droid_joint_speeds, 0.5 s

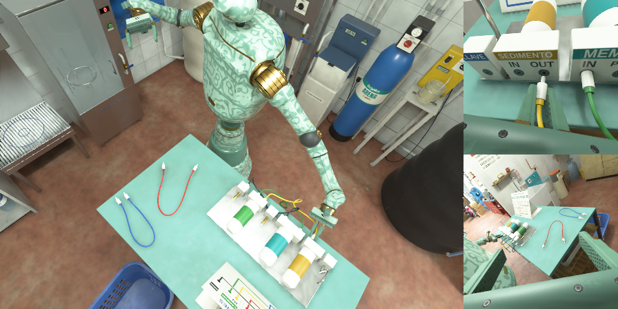R joints -9 57 36 126 -80 88 -51, 331 -286 436, 33 89 -31, 86 -41 -29, 110. L joints -32 36 57 40 -72 55 -136, 76 777 31, 74 39 -55, 22 -91 -34, 14. Torso joints 501. Base. Camera 636 741 1186, -36 -38 -85, -82 56 9

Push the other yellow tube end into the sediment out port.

[0.00, 0.00, -0.01, 0.00, 0.00, -0.01, 0.00, 0.00, 0.05, 0.03, -0.04, -0.02, -0.01, -0.04, 0.04, 1.00, 0.000, 0.000, 0.000, 0.000]
